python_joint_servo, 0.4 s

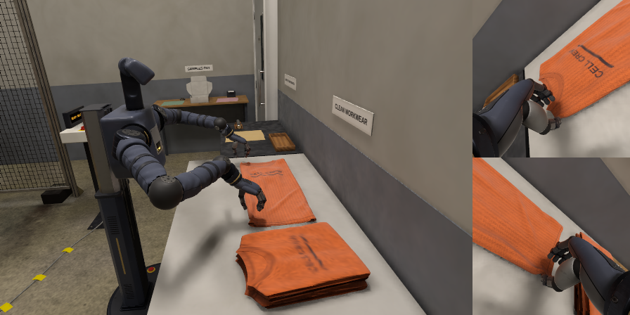R joints 71 61 -87 124 -142 69 -107, 504 -220 893, 3 0 -100, 100 0 3, 36, tips 15 21 125, 21 73 126, 4 72 125, -13 72 122, -28 75 109. L joints 32 76 -43 116 49 -57 44, 504 363 893, 3 0 -100, -100 0 -3, 36, tips 15 -21 124, 21 -72 125, 4 -72 125, -13 -73 121, -28 -74 109. Torso joints 680. Base. Camera 415 -1249 1499, 3 93 -36, 100 -6 -5
right.servo_j([1.240, 1.057, -1.515, 2.157, -2.475, 1.206, -1.874])
right.gripper.move(0.036)
right.move_thumb(0.015, 0.021, 0.125)
right.move_index(0.021, 0.073, 0.126)
right.move_middle(0.004, 0.072, 0.125)
right.move_ring(-0.013, 0.072, 0.122)
right.move_little(-0.028, 0.075, 0.109)
left.servo_j([0.554, 1.325, -0.742, 2.033, 0.855, -0.987, 0.771])
left.gripper.move(0.036)
left.move_thumb(0.015, -0.021, 0.124)
left.move_index(0.021, -0.072, 0.125)
left.move_middle(0.004, -0.072, 0.125)
left.move_ring(-0.013, -0.073, 0.121)
left.move_little(-0.028, -0.074, 0.109)
torso.move(0.680)
base.move(0.000, 0.000, 0.000)

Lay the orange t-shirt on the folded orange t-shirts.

right.servo_j([1.278, 1.034, -1.496, 2.142, -2.399, 1.240, -1.901])
right.move_thumb(0.015, 0.020, 0.124)
right.move_index(0.020, 0.073, 0.125)
right.move_little(-0.028, 0.075, 0.110)
left.servo_j([0.634, 1.298, -0.754, 2.027, 0.915, -1.072, 0.738])
left.move_thumb(0.015, -0.020, 0.124)
left.move_index(0.021, -0.073, 0.125)
left.move_middle(0.004, -0.073, 0.126)
